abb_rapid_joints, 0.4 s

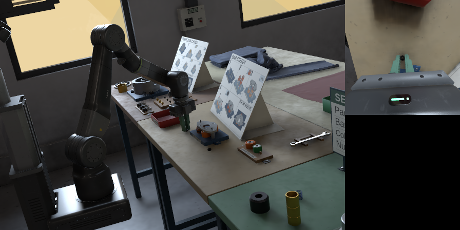R joints -32 36 88 0 56 -78, 502 202 18, 0 0 -100, 94 35 0, 12. Torso joints 411. Base. Camera 116 -1507 697, 18 93 -33, 95 -25 -17
MoveAbsJ [-32.2,36.2,88.5,0.1,55.5,-78.1], vmax, fine, tool0;
g_MoveTo 12.1;
Set_torso [411.2];
Set_base [0.0,0.0,0.0];

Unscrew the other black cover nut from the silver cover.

MoveAbsJ [-32.1,36.3,89.1,0.1,54.5,-78.3], vmax, fine, tool0;
g_MoveTo 24.1;
Set_base [0.0,0.1,0.0];
